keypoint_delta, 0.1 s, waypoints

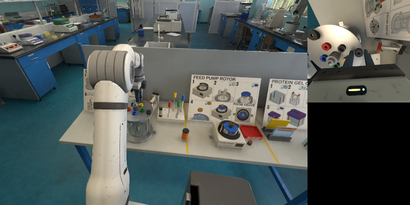R -86 481 677, 0 100 0, 23 0 97, 31. Base. Head -80 37. Camera 1458, 0 60 80, 100 0 0

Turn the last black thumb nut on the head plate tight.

R500500500534501505464501496 B500500501 E503500
